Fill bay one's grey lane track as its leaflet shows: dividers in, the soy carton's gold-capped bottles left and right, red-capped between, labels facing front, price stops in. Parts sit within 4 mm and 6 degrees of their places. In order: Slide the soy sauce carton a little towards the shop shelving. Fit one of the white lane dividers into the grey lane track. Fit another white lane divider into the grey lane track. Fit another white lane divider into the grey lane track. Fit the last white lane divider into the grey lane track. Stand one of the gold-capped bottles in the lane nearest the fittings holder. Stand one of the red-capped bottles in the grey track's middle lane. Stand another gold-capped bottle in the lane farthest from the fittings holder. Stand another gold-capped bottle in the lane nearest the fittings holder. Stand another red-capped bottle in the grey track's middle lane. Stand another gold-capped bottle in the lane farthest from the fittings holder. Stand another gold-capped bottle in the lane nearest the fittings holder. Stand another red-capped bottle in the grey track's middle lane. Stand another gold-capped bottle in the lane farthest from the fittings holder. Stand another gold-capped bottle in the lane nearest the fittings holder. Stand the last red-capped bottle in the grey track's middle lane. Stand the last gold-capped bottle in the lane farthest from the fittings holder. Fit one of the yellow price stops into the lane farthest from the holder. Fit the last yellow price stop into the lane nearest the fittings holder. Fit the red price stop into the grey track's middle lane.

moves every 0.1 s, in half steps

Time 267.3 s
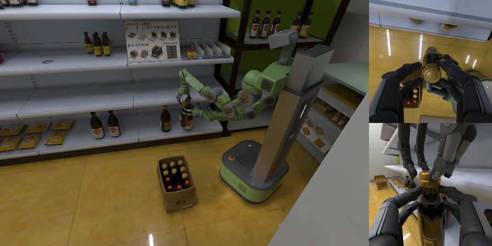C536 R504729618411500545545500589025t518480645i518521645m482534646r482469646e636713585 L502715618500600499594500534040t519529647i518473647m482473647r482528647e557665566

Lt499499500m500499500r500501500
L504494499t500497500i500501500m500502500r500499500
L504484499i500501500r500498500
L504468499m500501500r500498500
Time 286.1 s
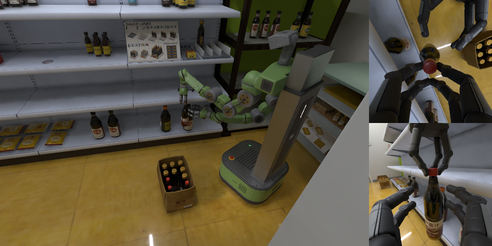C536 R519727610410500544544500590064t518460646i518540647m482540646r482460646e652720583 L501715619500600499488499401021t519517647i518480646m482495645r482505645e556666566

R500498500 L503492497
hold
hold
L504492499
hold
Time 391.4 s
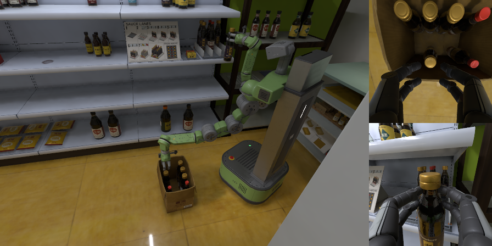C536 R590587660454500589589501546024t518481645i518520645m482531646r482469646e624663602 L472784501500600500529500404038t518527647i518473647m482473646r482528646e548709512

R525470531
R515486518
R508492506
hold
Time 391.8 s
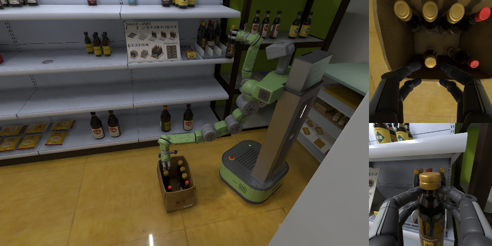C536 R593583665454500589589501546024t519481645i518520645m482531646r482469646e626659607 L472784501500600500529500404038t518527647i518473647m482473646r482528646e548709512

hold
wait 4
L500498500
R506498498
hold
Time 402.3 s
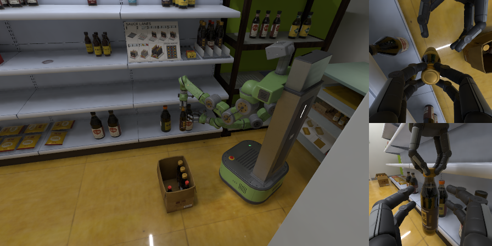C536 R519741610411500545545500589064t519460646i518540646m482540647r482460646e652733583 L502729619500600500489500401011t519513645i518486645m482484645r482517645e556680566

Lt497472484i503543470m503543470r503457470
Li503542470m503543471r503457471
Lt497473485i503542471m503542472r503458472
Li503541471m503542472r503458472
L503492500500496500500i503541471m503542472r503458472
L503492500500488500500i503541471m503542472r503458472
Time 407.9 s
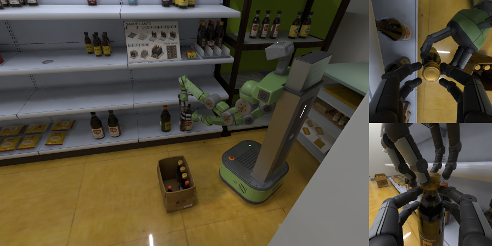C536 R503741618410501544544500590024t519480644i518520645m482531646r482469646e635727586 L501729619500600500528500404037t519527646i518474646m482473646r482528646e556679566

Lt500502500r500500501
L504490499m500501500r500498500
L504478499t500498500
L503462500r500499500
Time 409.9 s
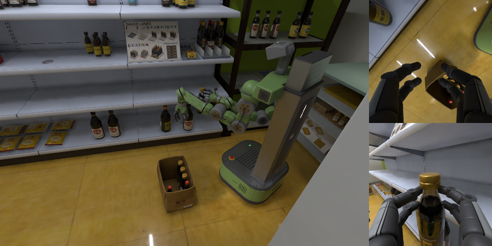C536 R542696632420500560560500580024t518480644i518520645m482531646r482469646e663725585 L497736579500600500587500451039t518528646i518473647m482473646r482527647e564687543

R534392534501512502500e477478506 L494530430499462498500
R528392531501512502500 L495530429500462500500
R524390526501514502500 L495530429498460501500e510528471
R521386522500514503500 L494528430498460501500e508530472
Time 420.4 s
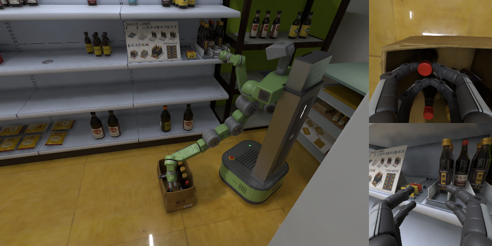C536 R560618651439500579579500561064t518460646i518540647m482540647r482460647e632685595 L485804472502600496471504596021t518508646i518471646m482495645r482505645e550710500

R475602464500488500500 L500470500
R477602462500488500500 L499454498
R478600464500488500500 L500440497501498502500
R477600462500488500500 L502418496505498503500
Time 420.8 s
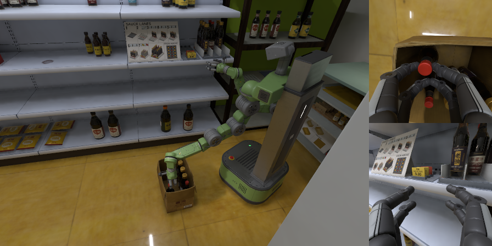C536 R554640643432500573573499568064t518460646i518540647m482540647r482460647e641701590 L486795472501600497470503595021t518508646i518471646m482495645r482505645e553708501

R477600462500488500500 L501402494507500502500
R477600462500488500500 L499388496504500502500e512472498
R475600464500488500500 L500382497
R475600464500488500500 L501378494
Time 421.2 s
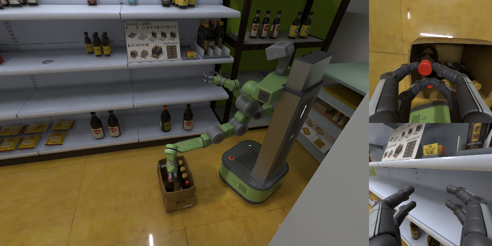C536 R548662634425500567567499575064t518460646i518540647m482540647r482460647e650713587 L486773471500600500471500596021t518508646i518471646m482495645r482505645e557703501

R477598462498488501500 L502376493
R477600462500488500500 L502378493
R477600462500488500500 L502380496
R477600462500488500500e517518496 L500378497e491458495
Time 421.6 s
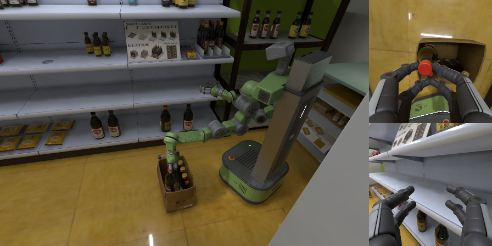C536 R543681627421500561561500579064t518460646i518540647m482540647r482460647e658721585 L486752470500600499470501596021t518508646i518471646m482495645r482505645e557692501

R477600462500490500500 L499378498
R477600462500490500500 L500382500500504500500
R475600461500488500500e509514498 L499402508500510500500e489454499
R477598462500488500500 L497442521500522500500
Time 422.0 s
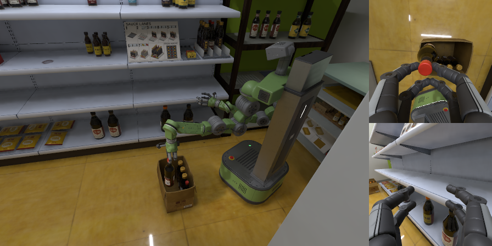C536 R536705618416501554554500584064t518460646i518540647m482540647r482460647e663726583 L486729471500600499476501597021t518508646i518472646m482495645r482505645e556683500

R477600462501488502500 L493478532502530499500
R474600462501490502500 L489492537502534499500
R472598463500490500500 L487492550501534502500
R470598467498490501500 L484490568500534503500
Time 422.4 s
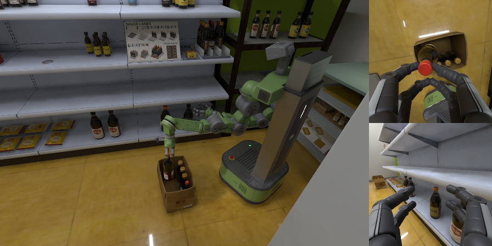C536 R530727610412500548548499588064t518460646i518540647m482540647r482460647e662731583 L483729481501600500500500600021t518508646i518472646m482495645r482505645e554683503

R464588478498490501500 L481492583500534503500
R455570499 L479492588500534500500
R455548511499496498500 L478492593500534500500
R467526514e474494503 L476492600501534502500e483508540
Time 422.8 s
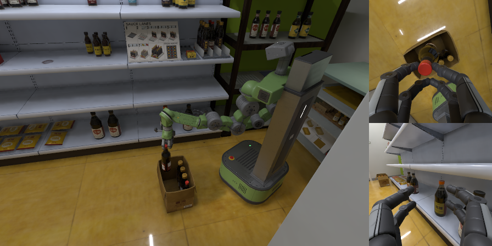C536 R520741609410500544544500590064t518460646i518540647m482540647r482460647e654733583 L478729500501600500525500597020t518508646i518472646m482495645r482505645e552683511

R482510510e484494503 L477492607501534502500e483510542
L478490609501536502500e482502544
L484492609501538502500e486492546
Re500496500 L488492611501538502500e486498546
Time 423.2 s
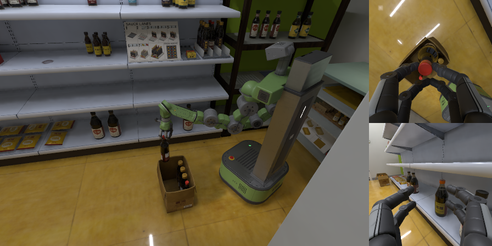C536 R519742610410501544544500590064t518460646i518540647m482540647r482460647e652732583 L474729524501600499551500586020t518508646i518472646m482495645r482505645e549684521

L492492610501536502500e487502547
L497492609503536503500e493498548
Re497498500 L502492610503538503500e495500548
L510492609501538502500e498502548
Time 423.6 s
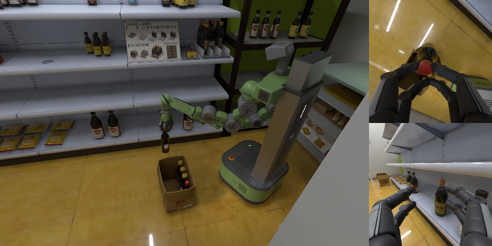C536 R519742610410501544544500590064t518460646i518540647m482540647r482460647e652732583 L473729547501600500572500569020t518508646i518472646m482495645r482505645e546684531

L517494608501536502500e501502548
Re497498500 L524494607501536502500e508502548
L531492607501536502500e510502546
L537492604501536502500e514502545
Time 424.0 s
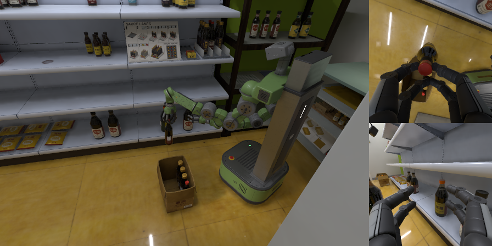C536 R519742610410501544544500590064t518460646i518540647m482540647r482460647e652731583 L478729570501600499588500547020t518508646i518472646m482495645r482505645e547684542

L541494603501536502500e516502544
L546492602503536500500
L548492598503534500500
L549494594501530502500
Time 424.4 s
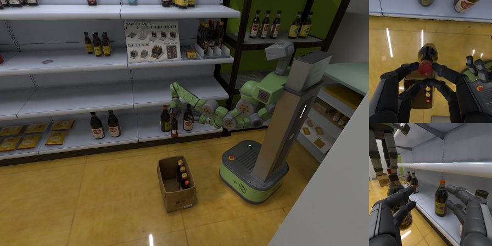C536 R519742610410501544544500590064t518460646i518540647m482540647r482460647e652732583 L486730589501600499597499526020t518508646i518472646m482495645r482505645e551684552

L547494588501524502500
L545492582503516500500
L541490572503508500500
L535492562
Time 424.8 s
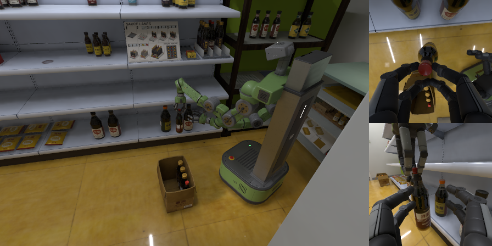C536 R519742610410501544544500590064t518460646i518540647m482540647r482460647e652732583 L496730609501600499599499513020t518508646i518472646m482495645r482505645e554682560

L531492553
L523490541
Re498498501 L519492529e506506516
Re498496501 L514492520e503510510
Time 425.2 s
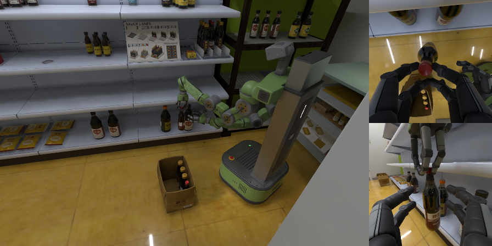C536 R519742610410501544544500590064t518460646i518540647m482540647r482460647e652732583 L501730617501600499599499513020t518508646i518472646m482495645r482505645e556681565

L511492514e504504507
L506490508503502503500e503498503
L504492505
hold
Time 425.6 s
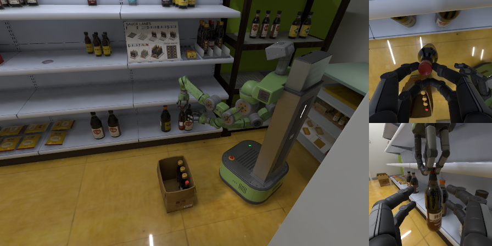C536 R519742610410501544544500590064t518460646i518540647m482540647r482460647e652731583 L502730619500600500599500512020t518508646i518472646m482495645r482505645e556682566

hold
hold
hold
hold
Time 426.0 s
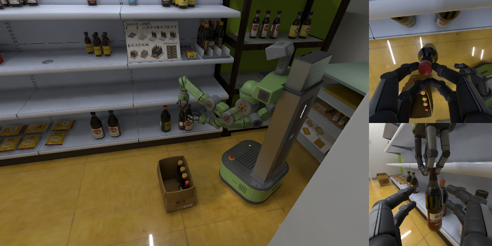C536 R519742610410501544544500590064t518460646i518540647m482540647r482460647e652731583 L502730619500600500599500512020t518508646i518472646m482495645r482505645e556682566

hold
hold
R500498500
hold
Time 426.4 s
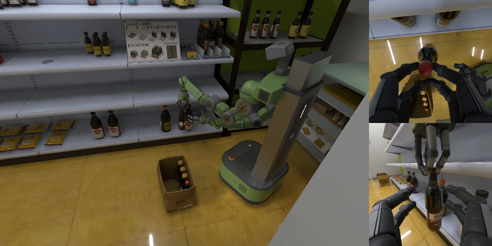C536 R519742610410501544544500590064t518460646i518540647m482540647r482460647e652731583 L502730619500600500599500512020t518508646i518472646m482495645r482505645e556682566

R500496500
hold
hold
L502490499501506502500
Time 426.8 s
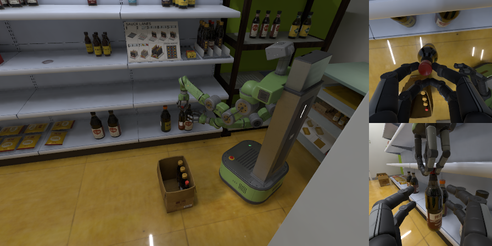C536 R518742610410501544544500590064t518460646i518540647m482540647r482460647e651731583 L502730619500600500599500512020t518508646i518472646m482495645r482505645e556682566

L502490499501514502500
L502492499500526500500
L502492499500540500500
L503492500501556502500
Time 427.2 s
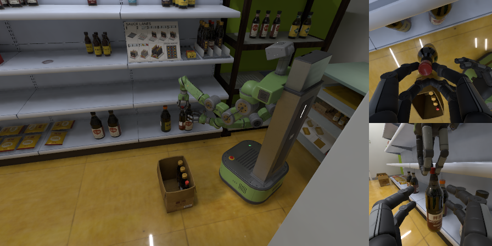C536 R518742610410501544544500590064t518460646i518540647m482540647r482460647e651731583 L502730619500600500599500488020t518508646i518472646m482495645r482505645e556683566

L503492500503568500500
L503492500502582499500
Re498498501 L502490499500588500500e494520505
L503492500501584502500e495518504
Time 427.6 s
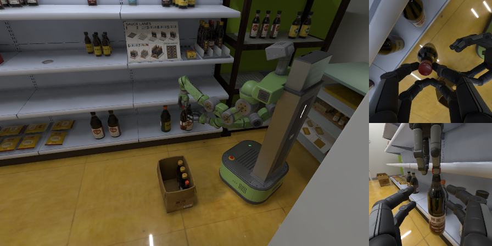C536 R518742610410501544544500590064t518460646i518540647m482540647r482460647e651731583 L502730619500600500575500434020t518508646i518472646m482495645r482505645e555686567

L502492499501576502500e497510503
L502492499500564500500
L503492500502550499500
L503492500502532499500
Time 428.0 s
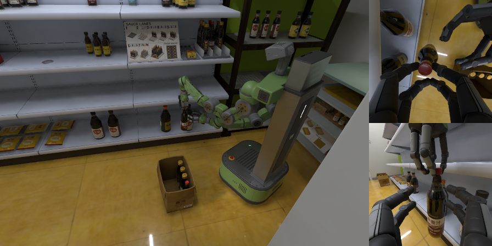C536 R518742610410501544544500590064t518460646i518540647m482540647r482460647e651731583 L502730619500600500540500408020t518508646i518472646m482495645r482505645e555688567

L502492499500518500500
L502492499500510500500
hold
hold
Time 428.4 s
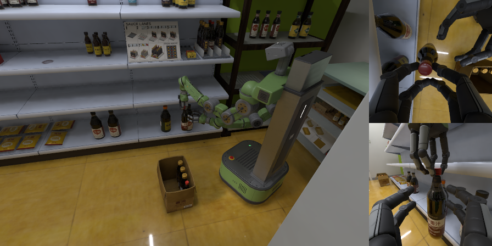C536 R518742610410501544544500590064t518460646i518540647m482540647r482460647e651731583 L502730619500600499534499406020t518508646i518472646m482495645r482505645e555688567

hold
hold
R500506503501500502500t500494500i500506500m500505500r500494500 L503490500502496499500
R498516507t500492500i500508500m500508500r500492500 L503490500502492499500
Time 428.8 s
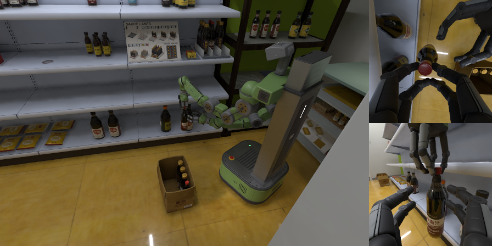C536 R518743611410500544544500590070t518457646i518543647m482542647r482457647e651731583 L502730619501600500536499407020t518508646i518472646m482495645r482505645e555688567

R497530513m500507500 L502492499501490502500
R494542518 L502492499501492502500
R491554520 L503492500
R488556523
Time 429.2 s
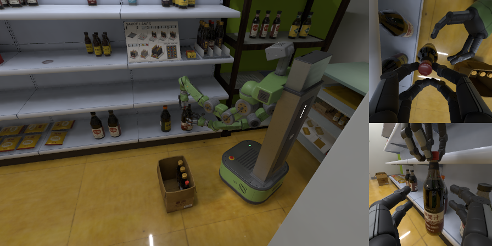C536 R517751614410500544544500590080t518452646i518548647m482547647r482452647e648733584 L502730619500600500540500408020t518508646i518472646m482495645r482505645e555688567

R481544524
R472528523
R467512522
R465504521500500500500
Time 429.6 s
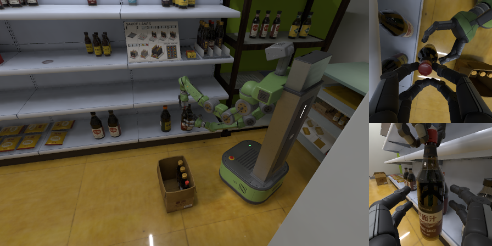C536 R510759620410500544544500590080t518452646i518548647m482548647r482452647e639730586 L502730619500600500540500408020t518508646i518472646m482495645r482505645e555688567

R472498516
R480498511
R491496505
hold
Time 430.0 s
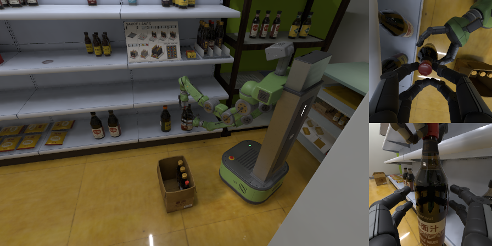C536 R506759621410500544544500590080t518452646i518548647m482548647r482452647e632726587 L502730619500600500540500408020t518508646i518472646m482495645r482505645e555688567

hold
hold
Rt500504500i500498500m500497500r500503500
Rt500510500i500492500m500492500r500508500
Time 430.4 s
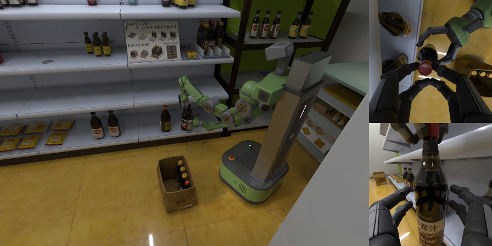C536 R506759621410500544544500590077t518454646i518547647m482546647r482453647e632726587 L502730619500600500540500408020t518508646i518472646m482495645r482505645e555688567

Rt500513500i500489500m500488500r500512500
Rt500512500i500489500m500488500r500512500
Rt500504500i500495500m500495500r500505500
Rt500506499i500491499m500491499r500509499
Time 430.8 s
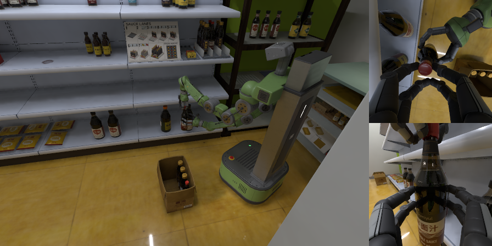C536 R506759621410500544544499590062t518463647i518540647m482540647r482462647e632726587 L502730619500600500540500408020t518508646i518472646m482495645r482505645e555688567

Rt500521495i500469492m500469492r500530492
Rt500535488i500451481m500451481r500548481
Rt500538485i500446476m500446475r500552476
Rm500447476
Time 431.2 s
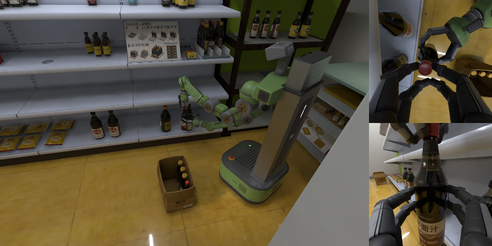C536 R506759621410500544544499590058t518465646i518539646m482538646r482465646e632726587 L502730619500600500540500408020t519508646i518472646m482495645r482505645e555688567

Rr500550477
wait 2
L502496499500500500500t500489495i500518495m500515492r500485492
Lt500501500i500501500m500501500r500499500
Li500499500m500499500r500501500
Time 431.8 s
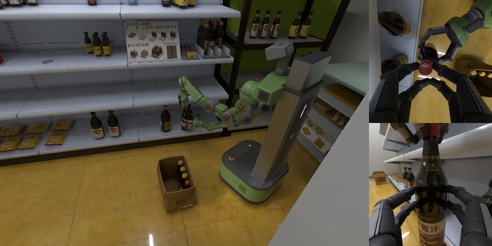C536 R506759621410500544544499590058t518465646i518539646m482538646r482465646e632726587 L502730619500600500540500409022t519510647i518471647m482494646r482505646e555688567

R500494500500500503500 Lt500501500i500499500m500499500r500501500
R500490500 Lt500501499i500498499m500499499r500501499
R500488500 Lt500502499i500498499m500498499r500502499
Lt500511499i500491499m500488500r500513500
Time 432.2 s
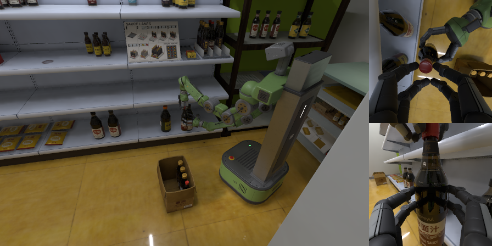C536 R506760621410500544544500590057t518465646i518539646m482538646r482465646e632726587 L502730619500600500540500408028t519513646i518468646m482491645r482508645e555688567

Lt500516500i500487500m500482501r500519501
Li500491500m500483501r500517501
Li500497501
Lt500502500i500502500r500505500
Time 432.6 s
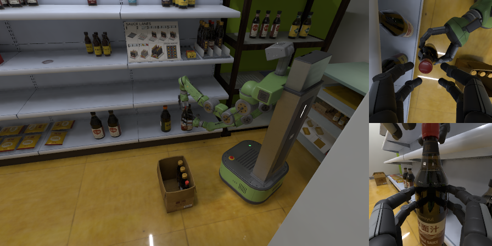C536 R506759621410500544544500590057t518465646i518539646m482538646r482465646e632726587 L502730619500600500540500408053t519527646i518458646m482474646r482525646e555688567

Li500503500
Li500504500
Li500505500
Li500505500
Li500505500
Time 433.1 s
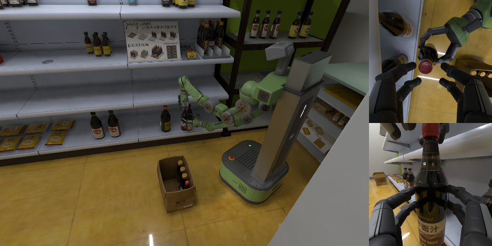C536 R506759621410500544544500590057t518465646i518539646m482538646r482465646e632726587 L502730619500600500540500408048t519528646i518464647m482473646r482527646e555688567

Li500505500
Li500505500
L503492500i500505500
L503482500i500505500
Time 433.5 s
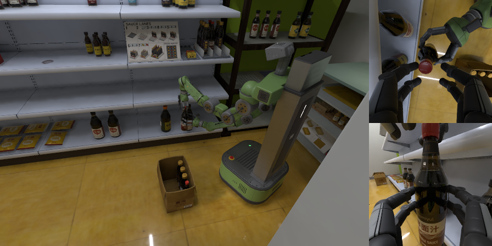C536 R506759621410500544544500590057t518465646i518539646m482538646r482465646e632726587 L502730619500600500540500408042t519528646i518469647m482473646r482528646e555688567

L502468499
L503452497e498456501
R507494496e493492501 L503450497e498450501
R516492492e520510496 L503460500
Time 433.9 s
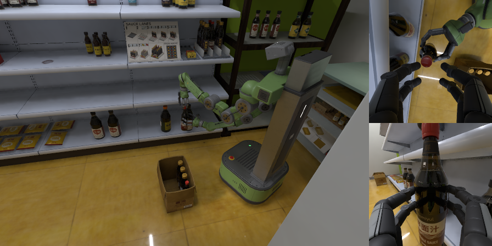C536 R506759621410499544544500590057t518465646i518539646m482538646r482465646e631725587 L502722619500600500540500408039t519528646i518472647m482473646r482528646e555680567

R536494483 L503478495500496500500
R556490474 L503496485500492500500
R574474467 L502512465500486500500
R586456465501502502500 L500524443500478500500
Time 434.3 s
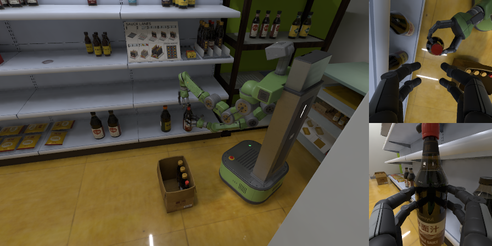C536 R517758616410500544544500590057t518465646i518539646m482538646r482465646e647733585 L502720615500600500546500411039t519528646i518473647m482473646r482528646e556680565

R581426475501506502500 L500536425500470500500
R565404491501506502500e547506495 L498542413500464500500e521530444
R551390502501506502500 L499546408500460500500
R549390506501508502500 L499546408499460498500
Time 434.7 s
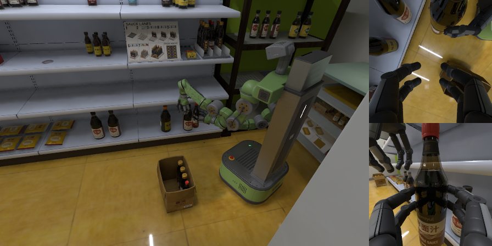C536 R530743613412500547547500588057t518465646i518539646m482538646r482465646e664735583 L501728600500600501564501423039t519528646i518473647m482473646r482528646e561687552

R549390506501508502500 L499546408499462498500
R548388507501508502500 L497544409497460497500
R548388507501508502500 L499544410498460494500
R546388509503508503500 L498542413498462494500
